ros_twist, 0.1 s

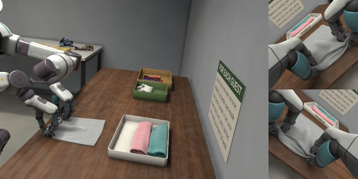R 682 -291 826, 3 0 -100, 99 14 3, 3, tips 21 42 155, 31 66 155, 5 64 156. L 691 -138 824, 3 0 -100, -98 21 -3, 6, tips 22 -39 154, 29 -66 156, 6 -64 154. Base. Camera 1151 -1237 1402, -10 94 -33, 99 14 9

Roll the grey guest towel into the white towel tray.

right_twist: {linear: {x: -0.012, y: 0.001, z: -0.001}, angular: {x: 0.03, y: 0.03, z: 0.00}}
right_gripper: {position: 0.024}
right_thumb: {thumb_x: -0.005, thumb_y: -0.150, thumb_z: 0.014}
right_index: {index_x: 0.000, index_y: 0.147, index_z: 0.010}
right_middle: {middle_x: 0.001, middle_y: 0.128, middle_z: 0.014}
left_twist: {linear: {x: -0.013, y: 0.005, z: -0.001}, angular: {x: 0.02, y: 0.03, z: 0.00}}
left_gripper: {position: 0.026}
left_thumb: {thumb_x: -0.004, thumb_y: 0.131, thumb_z: 0.010}
left_index: {index_x: -0.002, index_y: -0.134, index_z: 0.012}
left_middle: {middle_x: 0.000, middle_y: -0.129, middle_z: 0.009}
cmd_vel: {linear: {x: 0.000, y: 0.000}, angular: {z: 0.00}}
